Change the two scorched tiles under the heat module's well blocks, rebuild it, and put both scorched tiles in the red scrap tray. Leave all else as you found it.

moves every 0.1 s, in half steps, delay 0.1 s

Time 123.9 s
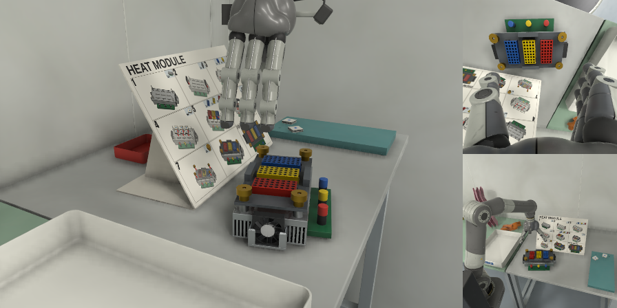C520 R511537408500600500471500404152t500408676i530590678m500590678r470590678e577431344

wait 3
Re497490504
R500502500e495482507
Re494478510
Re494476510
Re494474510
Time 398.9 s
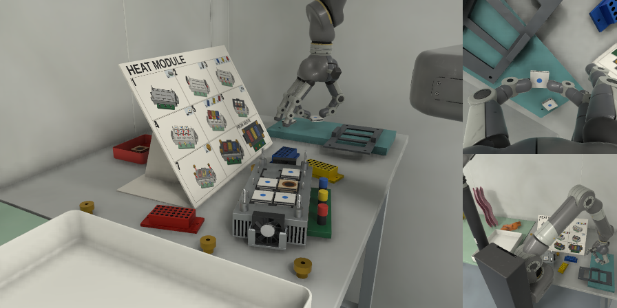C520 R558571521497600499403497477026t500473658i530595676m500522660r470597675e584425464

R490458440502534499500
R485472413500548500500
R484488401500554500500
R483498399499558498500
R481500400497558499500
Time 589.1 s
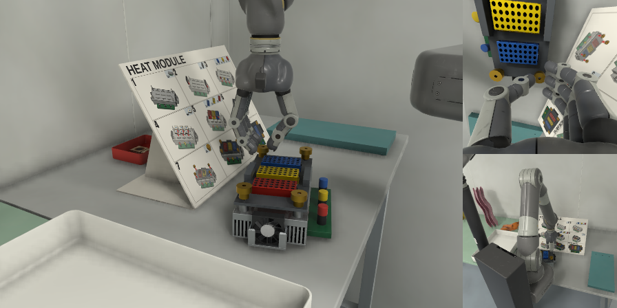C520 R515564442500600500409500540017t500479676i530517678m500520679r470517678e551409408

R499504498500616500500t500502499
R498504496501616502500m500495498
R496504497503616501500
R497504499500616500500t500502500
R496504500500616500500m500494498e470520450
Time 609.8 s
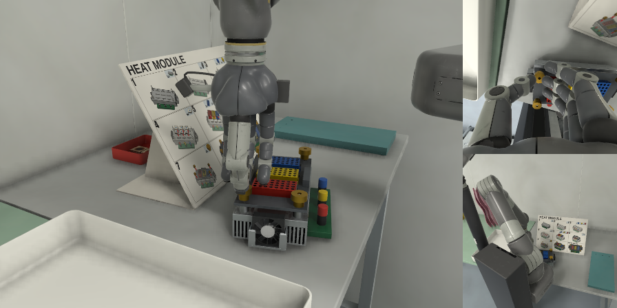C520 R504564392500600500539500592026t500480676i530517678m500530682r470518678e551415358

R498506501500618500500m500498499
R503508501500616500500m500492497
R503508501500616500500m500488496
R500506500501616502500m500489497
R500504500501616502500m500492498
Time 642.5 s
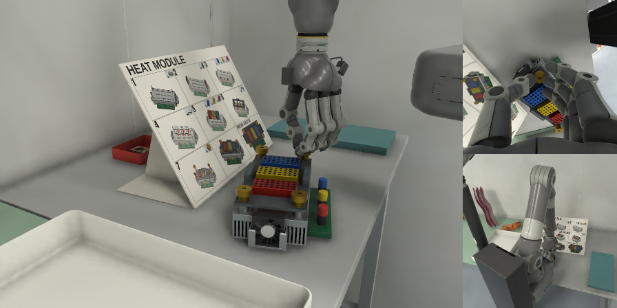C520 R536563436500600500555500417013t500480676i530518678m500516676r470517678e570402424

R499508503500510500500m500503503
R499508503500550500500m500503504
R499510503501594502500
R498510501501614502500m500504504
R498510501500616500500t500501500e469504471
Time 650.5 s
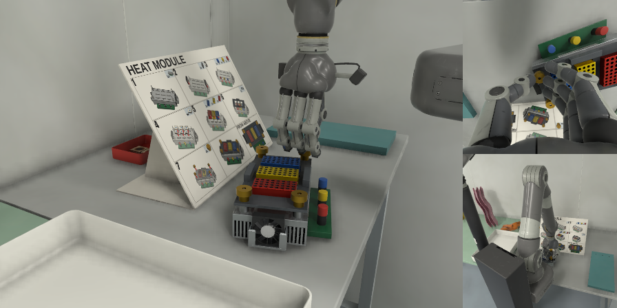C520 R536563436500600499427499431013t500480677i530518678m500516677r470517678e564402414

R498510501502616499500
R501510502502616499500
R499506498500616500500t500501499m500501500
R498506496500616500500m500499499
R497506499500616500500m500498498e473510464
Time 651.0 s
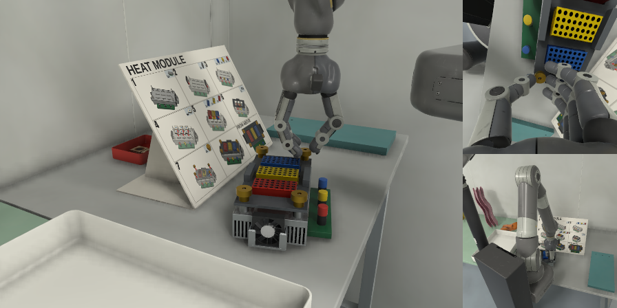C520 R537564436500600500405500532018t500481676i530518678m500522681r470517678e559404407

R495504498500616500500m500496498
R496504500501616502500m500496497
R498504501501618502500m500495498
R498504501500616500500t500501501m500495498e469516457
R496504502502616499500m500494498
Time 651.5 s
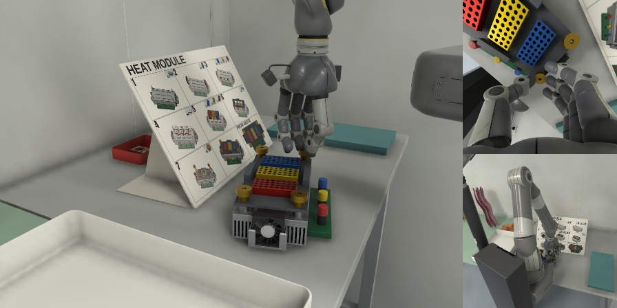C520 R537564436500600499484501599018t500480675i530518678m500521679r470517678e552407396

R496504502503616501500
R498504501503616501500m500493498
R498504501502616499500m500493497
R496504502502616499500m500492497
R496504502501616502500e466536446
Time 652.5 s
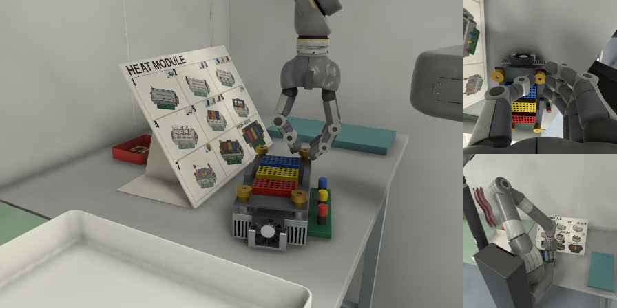C520 R536564436500600500591500457017t500480676i530518678m500520678r470517678e537423369

R498504501500610500500m500490497
R498504501500608500500t500502499
R498502501500582500500m500489496
R498498501500538500500t500503499
R499492503500496500500m500489496
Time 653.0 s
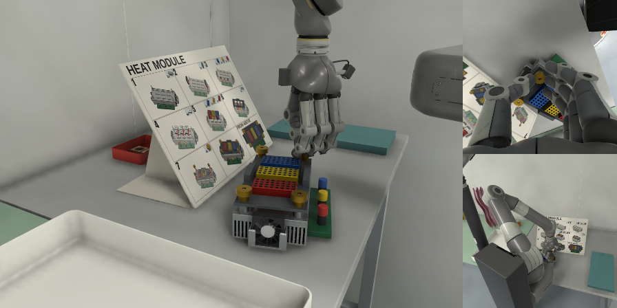C520 R536564436500600500535500406016t500479676i530518678m500518678r470517678e533432360

R499488503500466500500m500490497
R497490504500438500500
R497494504500410500500t500499500m500494498
R498496501500396500500m500501500
R500498500501392502500m500507502
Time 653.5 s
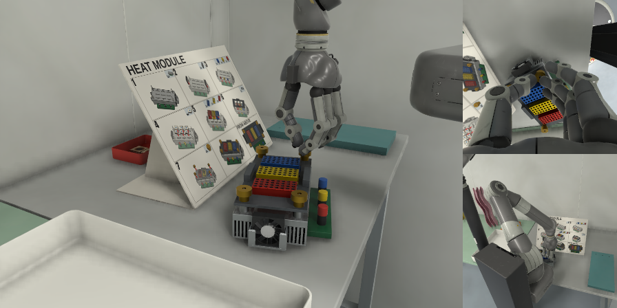C520 R536562436500600500585499448005t500481676i530518678m500509675r470517678e538423367

R500500500501390502500m500508503
R500500500500390500500
R500500500500390500500
R500498500500392500500
R500498500500392500500
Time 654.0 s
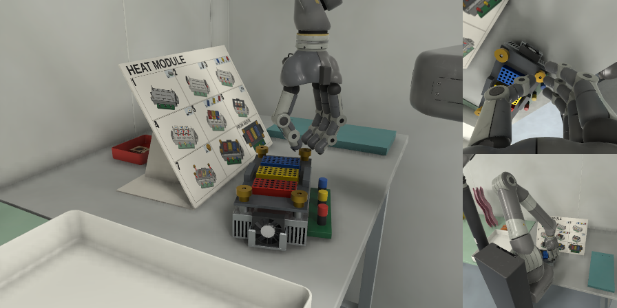C520 R536562436500600500588500548013t500480676i530518678m500517678r470517678e547411382

R500500500500390500500e524476544
R500500500500390500500
R500500500500392500500
R500500500500392500500
R500500500500392500500
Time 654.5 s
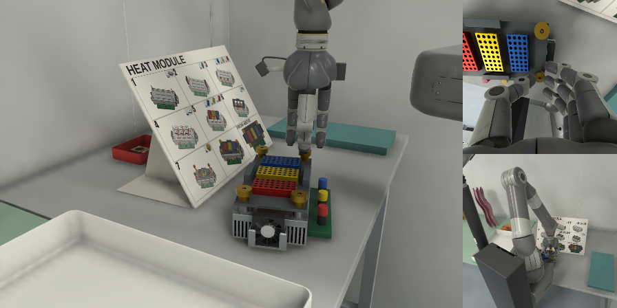C520 R536562436500600500502500600014t500480676i530518678m500517678r470517678e554405394

R500500500500390500500
R500500500500392500500
R501500502499392498500
R500498500499392498500e516494528
R500500500500392500500
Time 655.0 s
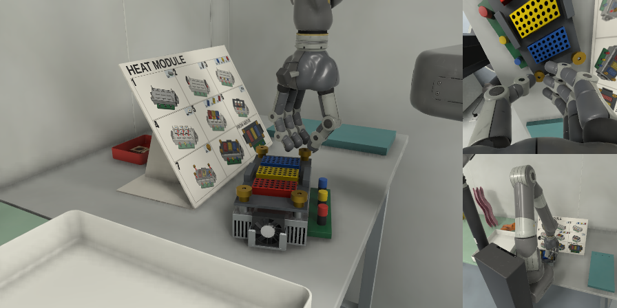C520 R536562436500600500414500551014t500480676i530518678m500517678r470517678e560403404

R502500499498392501500
R503500501498392501500
R501500502500390500500
R500500500500390500500e513498521
R499500498500392500500
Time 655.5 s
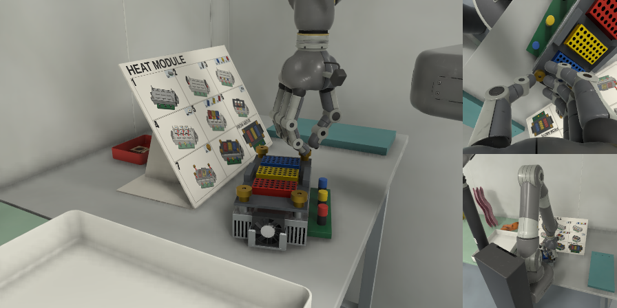C520 R536562436500600500413500450014t500480676i530518678m500517678r470517678e565402412

R500500500500392500500
R500500500500392500500
R500500500500392500500
R500500500500392500500
R500500500500392500500
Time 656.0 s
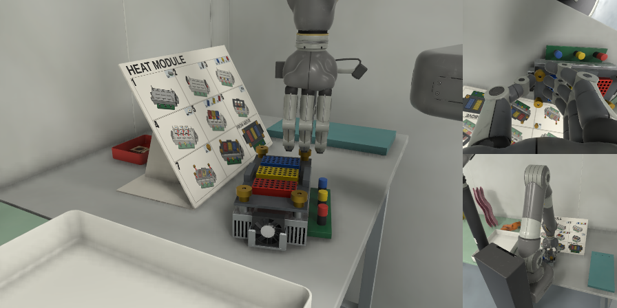C520 R536562436500600500499500400014t500480676i530518678m500517678r470517678e569401419

R500500500500392500500
R500506500500420500500
R500516500500464500500
R500516500
R499510503
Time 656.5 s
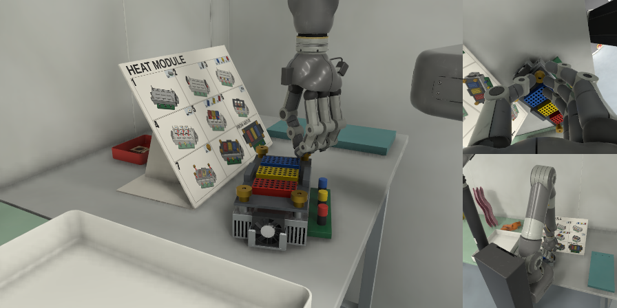C520 R536564436500600500555500416013t500480676i530518678m500516677r470517678e570403424

R499510503m500502502
Rm500503502
hold
R499510503500532500500m500503503e484504490
R499510503500578500500m500504503
R498508501501608502500m500504504
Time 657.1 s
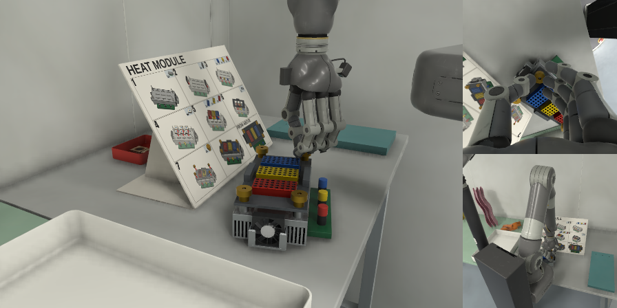C520 R536564436500600499531499405013t500480676i530518678m500516676r470517678e569403422

R499508503503616501500
R499510503502618499500t500501500m500505504
R498510501500618500500m500505504
R499510503500616500500m500506504
R499510503502616499500m500507504e469508469
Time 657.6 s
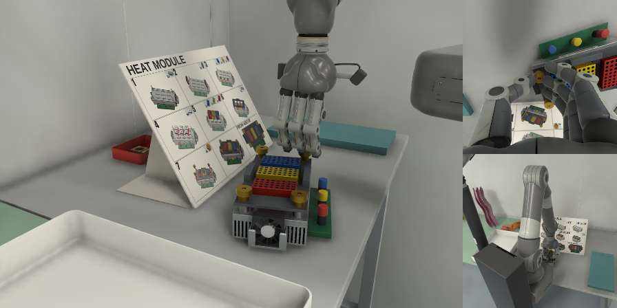C520 R536564436499600499430499428012t500480676i530518678m500515677r470517678e565402416

R499510503501618497500m500508504e465508466
R500510500501616497500e469510469
R501510502502616499500m500509504e469510471
R500506500500618500500m500503501e472508467
R498504496500616500500m500497498
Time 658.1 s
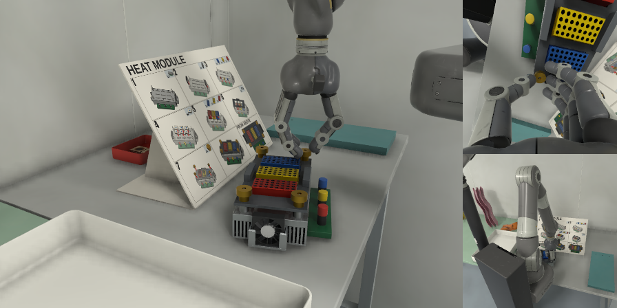C520 R537564437500600499404500529020t500480675i530518678m500523681r470517678e558404407

R496504500500616500500m500495497
R496504500501616502500m500495497
R496504500503616501500m500495498
R496502500502616499500m500495498
R496502502500616500500t500501501m500494498e469518453
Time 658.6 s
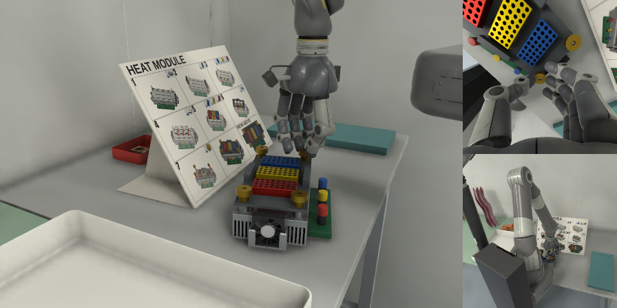C520 R536565436501600499480501598018t500480676i530518678m500521679r470517678e552407396

R496504502501616502500
R498504501503616501500m500493498
R498504501502618499500t500502500
R496504502502618499500m500492497
R496504502502616499500
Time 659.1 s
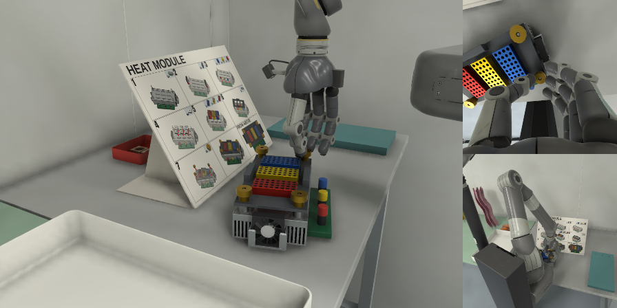C520 R536565436500600499578500563017t500480676i530518678m500520679r470517678e545413383

R498504501503616501500m500491497
R498504501503616501500e467542443
R498504501500616500500m500491497
R497504504500614500500m500490497
R497504504500612500500t500503499
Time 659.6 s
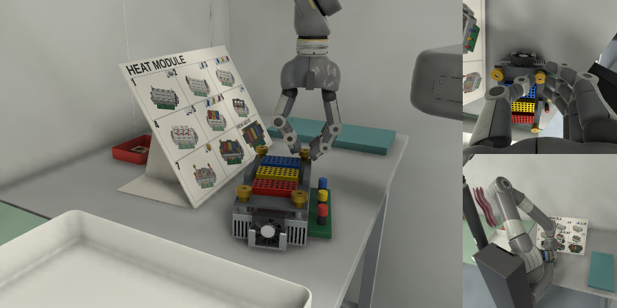C520 R536565436500600499592500461017t500480676i530518678m500520679r470517678e537423370

R498504501502612499500
R498504501502612499500m500489496
R499502503500590500500
R499498503500546500500
R498494501500504500500m500488496
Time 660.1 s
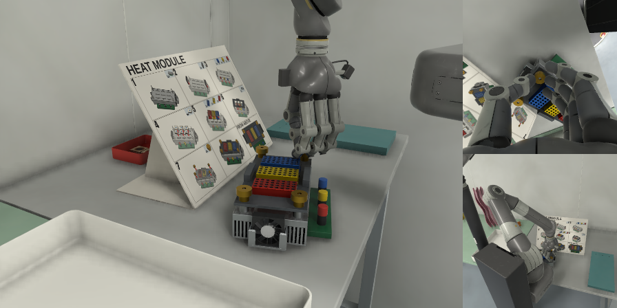C520 R536564436500600500535500406016t500480676i530518678m500519678r470517678e533433360

R498488501501472502500
R499488503501444502500
R497492504500414500500t500501500m500494498
R498496501500396500500t500499500m500502501
R498500501500392500500m500507503
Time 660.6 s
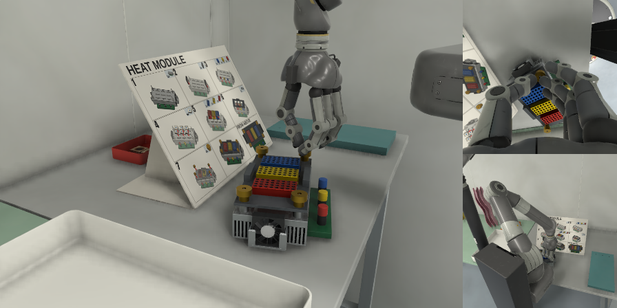C520 R536562436500600500583500444004t500482676i530518678m500509675r470517678e538423367

R500500500500390500500t500498500m500508503
R500500500500386500500m500506502
R500498500500386500500
R500498500500386500500e531466549
R500500500500384500500
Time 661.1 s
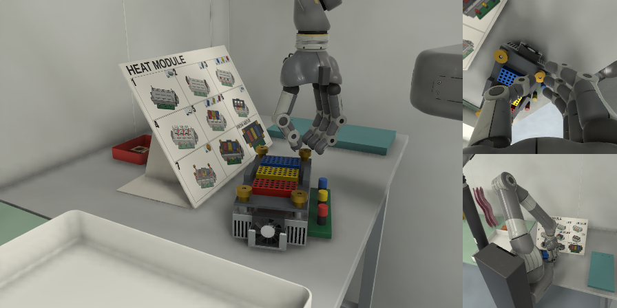C520 R536562436500600500588500548014t500480676i530518678m500517678r470517678e546412381

R500500500500384500500
R500500500498386501500
R500500500498386501500
R500498500500384500500
R500498500500384500500e522488534
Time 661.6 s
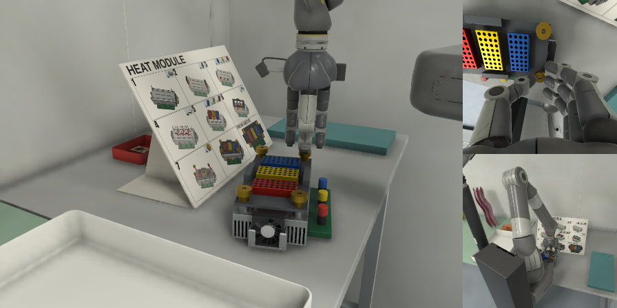C520 R536562436500600500496500600014t500480676i530518678m500517678r470517678e554405395

R502500499500386500500
R500500500500386500500
R500500500500386500500
R500500500500386500500
R502500499500384500500
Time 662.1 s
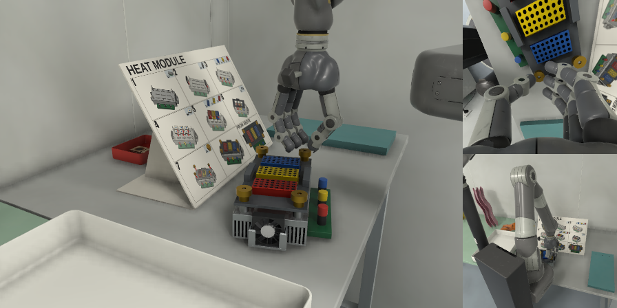C520 R536562436500600500409500541014t500480676i530518678m500517678r470517678e560402405

R500500500499384498500
R501500502500386500500
R500500500500386500500
R500500500500386500500e514498524
R500500500500386500500
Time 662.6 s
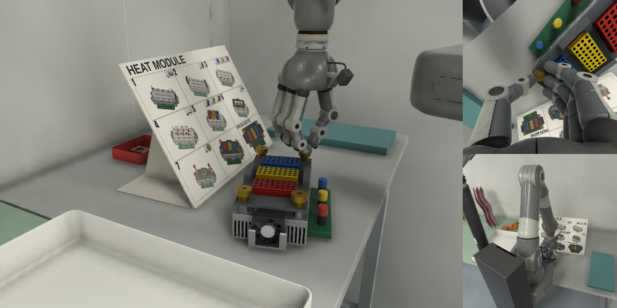C520 R536562436500600500423500437014t500480676i530518678m500517678r470517678e565402413

R500500500500386500500
R500500500500386500500
R500502500500400500500
R500512500500444500500
R500518500500484500500
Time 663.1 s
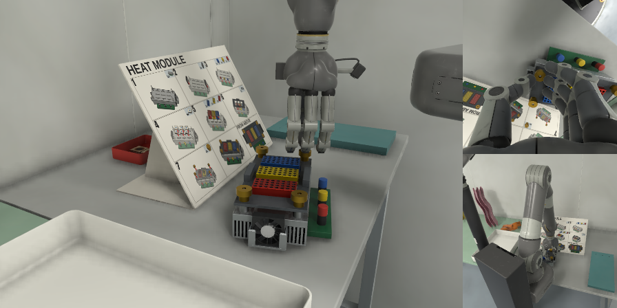C520 R536563436500600500502500400014t500480676i530518678m500517678r470517678e568402420

R500514500
R501510502500502500500
hold
Rm500502502
R501508502500516500500
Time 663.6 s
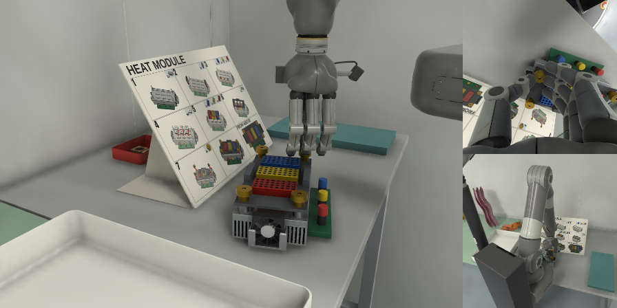C520 R536564436500600500504500400013t500480676i530518678m500516677r470517678e568403421

R501508502500558500500
R501508502502596499500t500501501m500503503e473504473
R501508502502610499500e470506468
R501508502500612500500e472506471
R501510502500614500500t500501500m500504503e474508475
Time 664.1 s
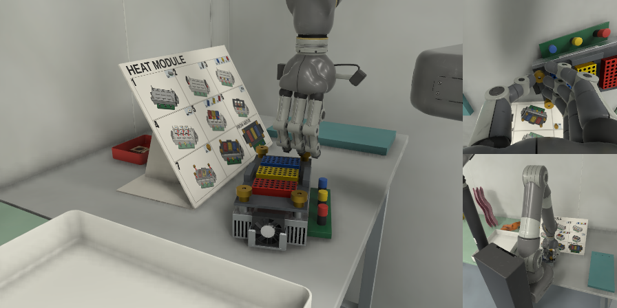C520 R536564436499600500431499428013t500480676i530518678m500516677r470517678e564402415

R500510500499614498500m500504503
R502510499499612498500
R502510499502612499500m500505503
R501510497502614499500
R499510498499614498500m500505503
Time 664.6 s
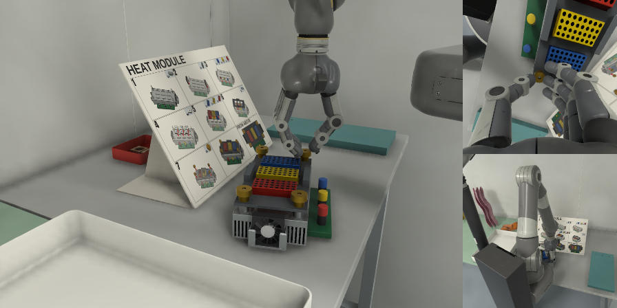C520 R536564437500600500403500525017t500480676i530518678m500520680r470517678e559404407

R497506499499612498500e469512466
R497506499500612500500t500501500
R496504500501614502500m500498499
R496502500501614502500m500497498e473514455
R496502500501612502500t500503499m500495497
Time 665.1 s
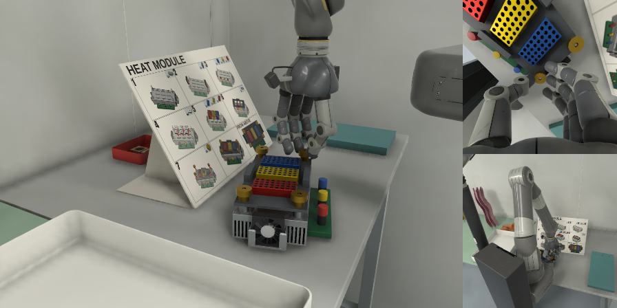C520 R537565436500600499473501596020t500479677i530518678m500522681r470517678e553406398

R494502501502612499500m500495497
R496500502502612499500m500494497
R496500502501612502500t500504498m500494498
R493500504501612502500t500505498m500493498
R488500508502612499500
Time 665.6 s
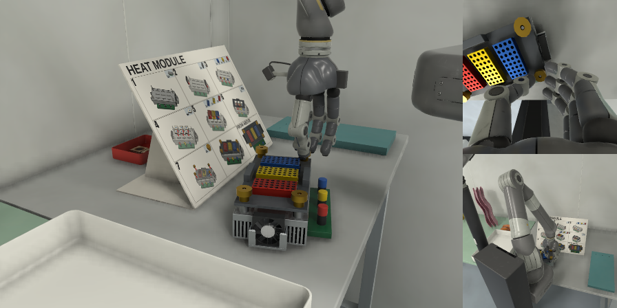C520 R537565436500600499570501571018t500479676i530518678m500520679r470517678e546412385

R494502505502612499500m500493498
R498502501503612501500e468538445
R499502503503612501500m500491497
R498502505502612499500t500505499
R500504504500612500500
